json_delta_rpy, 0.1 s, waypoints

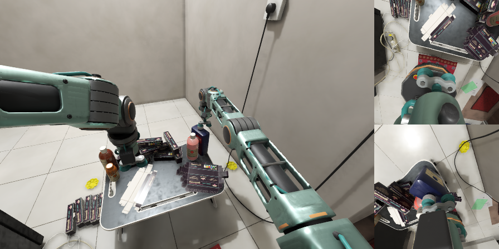R 756 -331 466, 0 0 -100, -27 -96 0, 0. L 457 38 617, 0 0 -100, 0 -100 0, 40. Camera 133 -27 987, 76 -24 -60, -31 -95 0

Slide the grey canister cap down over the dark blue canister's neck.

{"right": {"position": {"x": -0.4, "y": -0.6, "z": -3.1}, "rotation": {"roll": -1.4, "pitch": 0.4, "yaw": 0.1}}}
